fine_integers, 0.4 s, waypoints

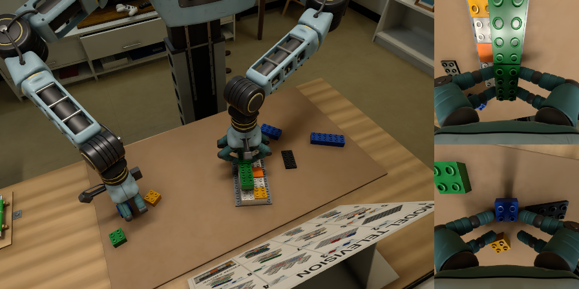R 432 -384 18, 0 0 -100, -98 -18 0, 33, tips 19 -25 110, 19 24 109, -19 24 109, -19 -24 109. L 451 -68 65, 0 2 -100, -35 -94 -2, 25, tips 19 20 107, 19 -21 108, -19 -21 108, -19 20 108. Base. Camera 879 -294 682, -62 22 -75, 39 92 -5
43186,-38424,1780,24135,-20100,1,3260,1854,-2466,10963,1857,2414,10940,-1857,2429,10917,-1857,-2443,10938,45059,-6830,6494,-30729,5512,62,2457,1866,2023,10727,1857,-2054,10821,-1857,-2058,10822,-1857,2004,10751,0,0,0

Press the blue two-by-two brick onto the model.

43252,-38428,1716,24139,-20094,4,3265,1854,-2444,10983,1857,2482,10964,-1857,2462,10930,-1857,-2475,10951,45046,-6828,5185,-30719,5514,99,993,1868,820,9928,1857,-55,9223,-1857,-19,9060,-1857,12,9019,3,-1,-1
